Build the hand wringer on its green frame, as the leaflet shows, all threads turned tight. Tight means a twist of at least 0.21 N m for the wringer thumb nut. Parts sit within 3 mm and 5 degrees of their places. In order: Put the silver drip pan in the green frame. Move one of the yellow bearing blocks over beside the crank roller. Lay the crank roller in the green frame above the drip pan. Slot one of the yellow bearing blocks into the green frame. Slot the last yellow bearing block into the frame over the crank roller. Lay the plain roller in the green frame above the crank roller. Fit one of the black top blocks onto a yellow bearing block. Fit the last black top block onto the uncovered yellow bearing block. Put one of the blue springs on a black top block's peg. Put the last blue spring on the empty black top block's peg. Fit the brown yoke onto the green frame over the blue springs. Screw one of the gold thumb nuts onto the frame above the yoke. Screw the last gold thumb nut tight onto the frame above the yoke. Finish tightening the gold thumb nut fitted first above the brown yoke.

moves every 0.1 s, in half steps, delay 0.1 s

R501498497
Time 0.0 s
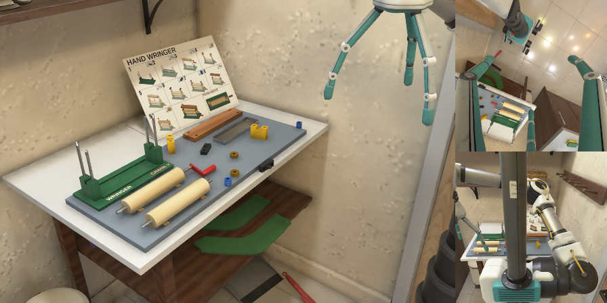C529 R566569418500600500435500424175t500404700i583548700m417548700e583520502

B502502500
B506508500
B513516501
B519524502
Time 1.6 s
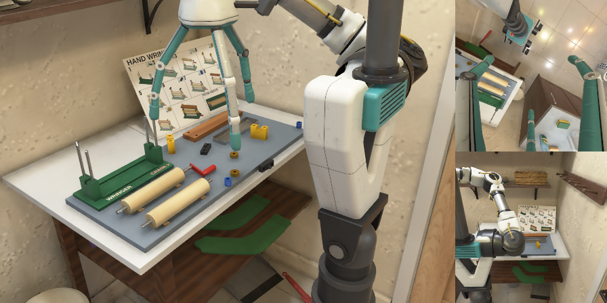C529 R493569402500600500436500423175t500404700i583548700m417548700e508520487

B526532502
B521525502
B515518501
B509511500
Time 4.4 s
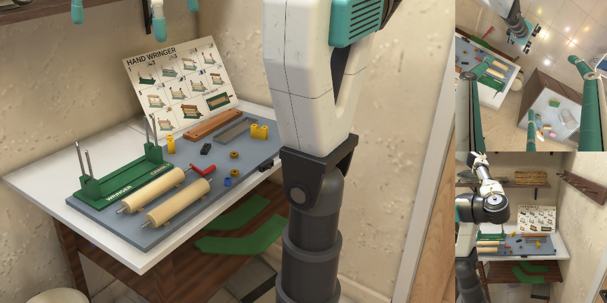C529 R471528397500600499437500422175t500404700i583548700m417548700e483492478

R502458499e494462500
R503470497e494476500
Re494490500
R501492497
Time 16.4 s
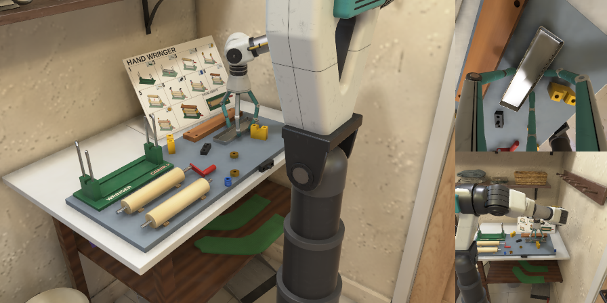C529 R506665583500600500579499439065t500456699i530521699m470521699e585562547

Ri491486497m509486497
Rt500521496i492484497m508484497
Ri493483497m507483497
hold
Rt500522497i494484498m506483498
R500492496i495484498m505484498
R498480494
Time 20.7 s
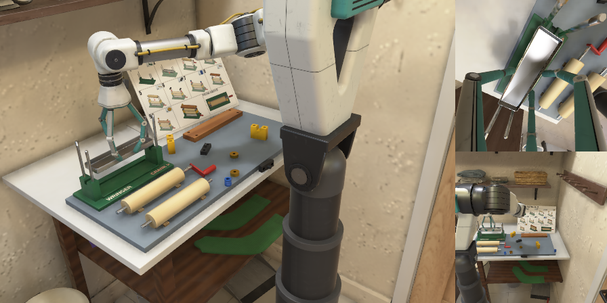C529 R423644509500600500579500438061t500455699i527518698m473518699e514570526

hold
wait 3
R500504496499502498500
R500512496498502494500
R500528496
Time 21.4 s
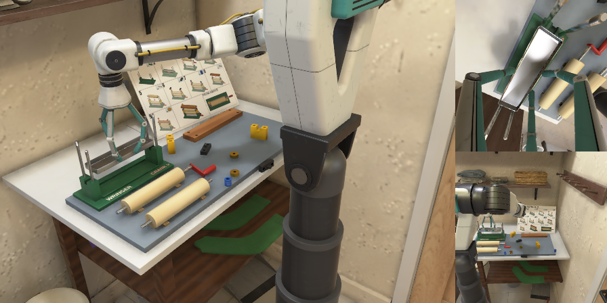C529 R423644509500600500578500438061t500455699i527518698m473518699e514570526

R501542497
R500552496499500498500
R501558497
R501556497
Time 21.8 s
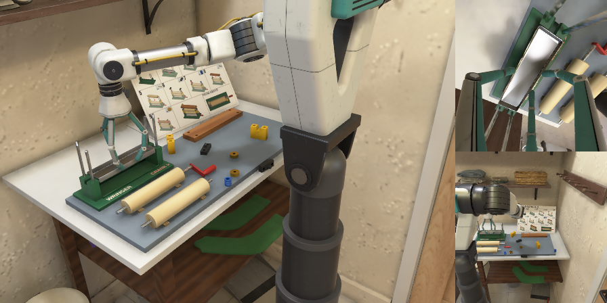C529 R423652508503600499578497437061t500455699i527518698m473518699e512572524

R501552497
R499540498
R501528497
R501516497
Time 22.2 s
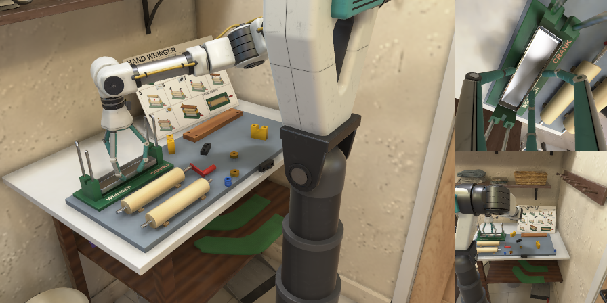C529 R423661508503600498578496437061t500455699i527518698m473518699e512575521

R501506497
hold
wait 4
R504498499
hold
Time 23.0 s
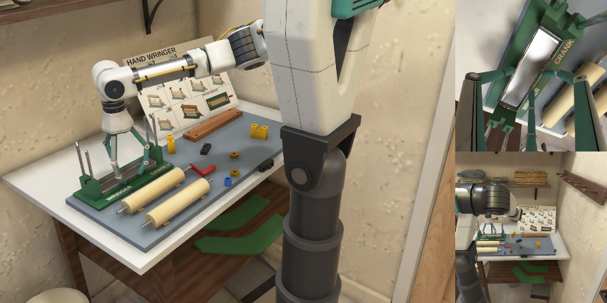C529 R423662508503600498578497437061t500455699i527518698m473518698e512576520

hold
R501498497
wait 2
Rt500512498i498493499m502493499
Rt500499500i499500500m500500501
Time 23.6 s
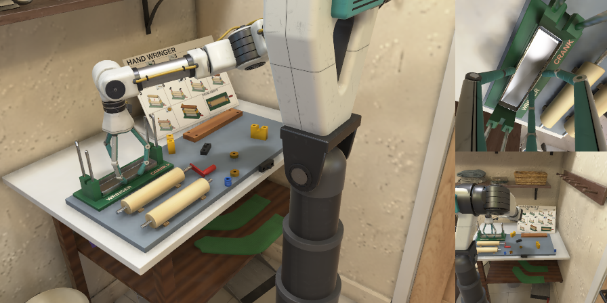C529 R424662508503600499578497437061t500455699i527518699m473518698e512576521

Ri501500500m499500500
Rt500499500i502500500m498500500
Rt500499500i503500500m497500500
Rt500498500i503501500m497501500
Rt500492500i514506500m487506500
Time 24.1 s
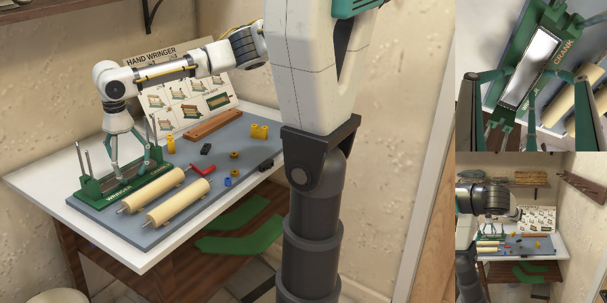C529 R424662508503600499578497437066t500452699i529519699m471519699e512576521

Rt500491500i515507500m486507500
Rt500495500
Rt500501500i504502500
Rt500504500i501500501
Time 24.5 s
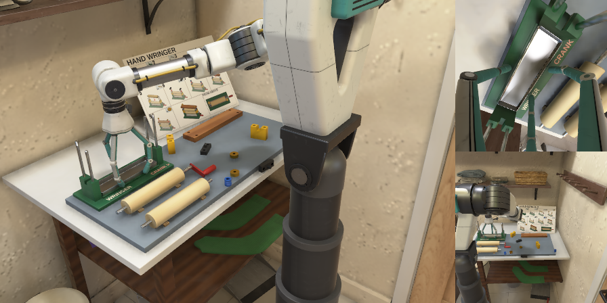C529 R424662508503600499578497437090t500443699i542525699m458525699e512576521

Rt500505500
hold
hold
hold
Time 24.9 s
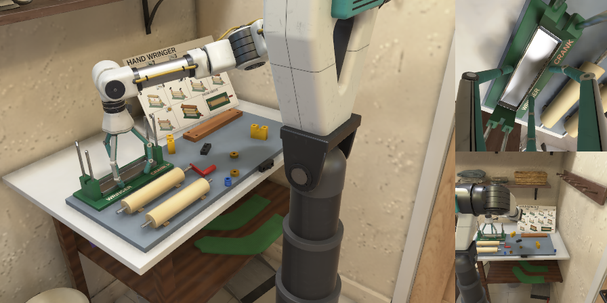C529 R424662508503600499578497437090t500448699i544526700m456526699e512576521

R501482497
R502464499t500503500i498498500m502498501
R504440505502504499500t500508500i493496500m507495501
R506422510502506499500t500512500i490494500m510493500
R513404523500510500500t500512500i490494500m510494500
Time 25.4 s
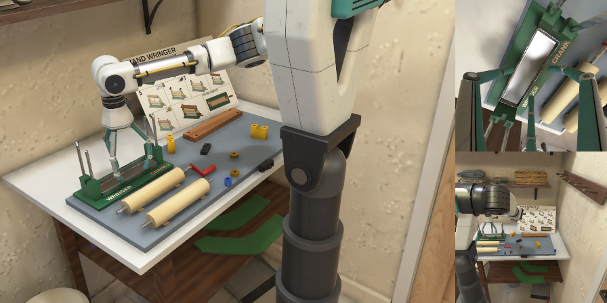C529 R424658509503600499578497437083t500452699i542524700m459524700e513574522

R518388536500514500500t500512500i489494500m511494500e518454547
R523380543500516500500t500512500i489494500m510494500
R522376545502518499500t500503499i496498499m503498499
R522384541500516500500t500508498i490494497m510494497
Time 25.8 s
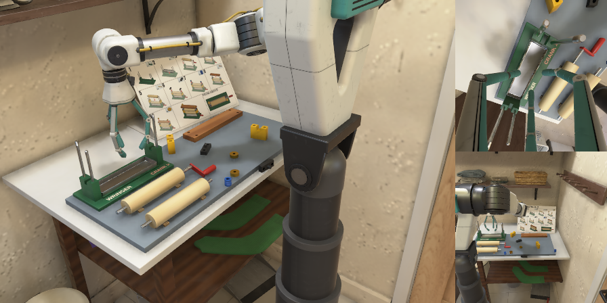C529 R426643513503600499574497433055t500467699i530517700m471517700e516568529

R518396536500516500500t500500501i499500500m501500500
R514422527500512500500t500506500i493496499m507496499
R512446519501510497500t500499501i501501502m498501502
R514464525502510499500t500504499i495497499m505497499
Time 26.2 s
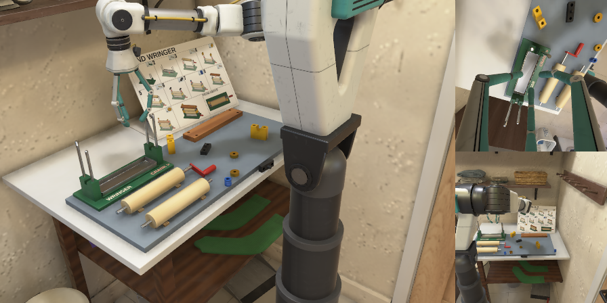C529 R430623521502600499566498425039t500473699i522513699m478513698e519561535

R517476532502514499500t500498500i503501501m497502501
R521484537500514500500
R521490539500516500500t500498501
R521496539500516500500
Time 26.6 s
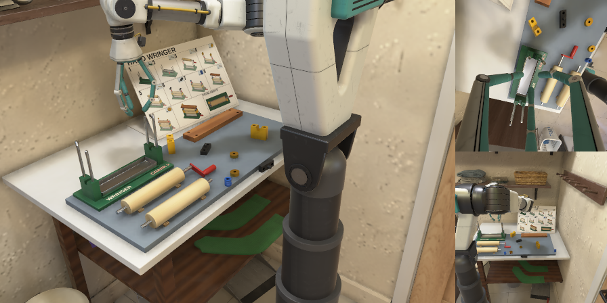C529 R432619525502600500562498421037t500474699i521512699m479512699e521559538

R524500545501518502500
R533506564503526501500
R540510583503532501500
R546520592503536501500
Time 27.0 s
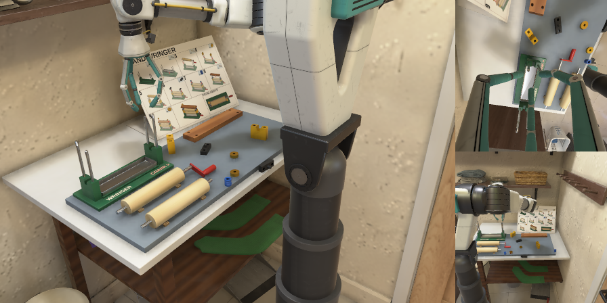C529 R436619534501600499552499415041t500473700i523513699m477514699e526559540

R544530586501534502500
R536548572501528502500
R529564559501522502500
R524586546503518501500
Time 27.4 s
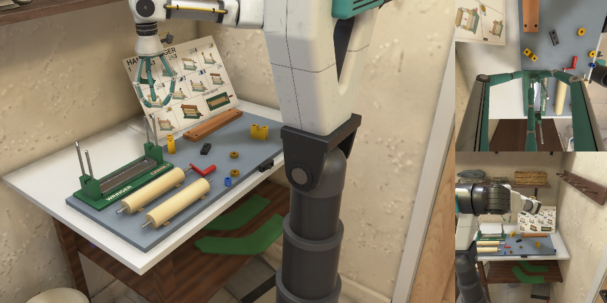C529 R443624549501600499534499406041t500473700i523513699m477514699e534561543

R521602537503516501500
R519610531503514501500
R514608527500512500500
R512590519500508500500
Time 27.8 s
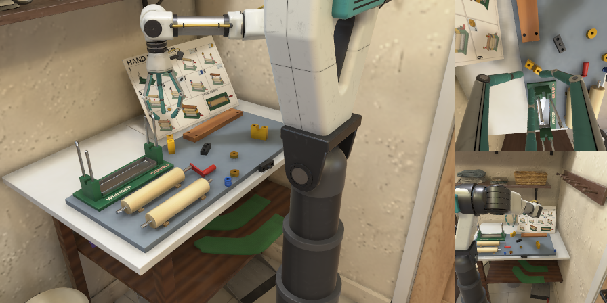C529 R446637557500600500526500403041t500473700i523513699m477514699e538566542

R506564510
R503536503503502501500
R502514499
R501504497
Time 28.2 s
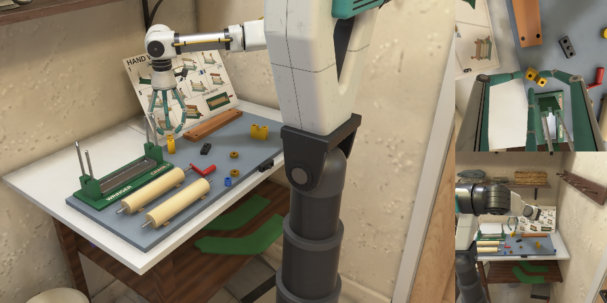C529 R448653560500600500521500402041t500473700i523513699m477514699e538571540

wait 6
R500496496
hold
hold
hold
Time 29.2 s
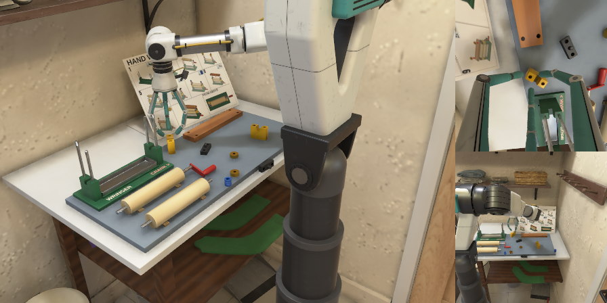C529 R448654560500600500521500402041t500473700i523513699m477514699e538571539

R500508496500502500500
R500518494
R500528494500502500500
R500530494500502500500
R500530496
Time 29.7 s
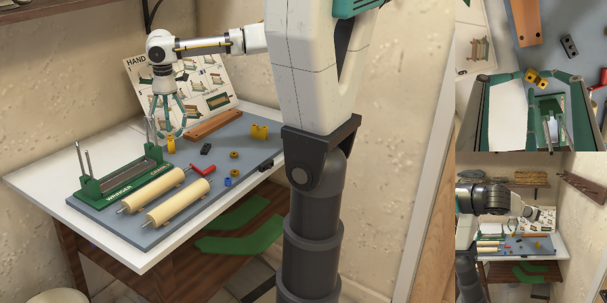C529 R448656560500600500520500402041t500473700i523513699m477514699e537572539

R501528497
R501518497
hold
hold
